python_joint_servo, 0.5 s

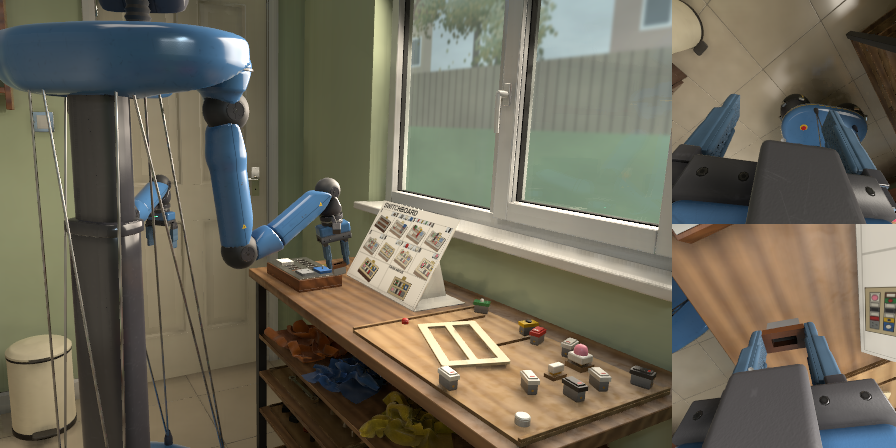R joints 32 -1 124 -1 -113 -73, 384 -411 125, 15 -11 -98, 64 -75 18, 44. L joints 16 20 87 0 -108 -16, 535 350 76, 0 0 -100, 0 -100 0, 94. Torso joints 681. Base. Camera -1141 -968 548, 92 34 -18, 35 -94 2
right.servo_j([0.563, -0.009, 2.159, -0.014, -1.964, -1.276])
right.gripper.move(0.044)
left.servo_j([0.287, 0.355, 1.526, -0.001, -1.882, -0.287])
left.gripper.move(0.094)
torso.move(0.681)
base.move(0.000, 0.000, 0.000)

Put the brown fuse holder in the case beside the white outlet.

right.servo_j([0.267, 0.135, 1.988, -0.005, -1.962, -1.042])
right.gripper.move(0.035)
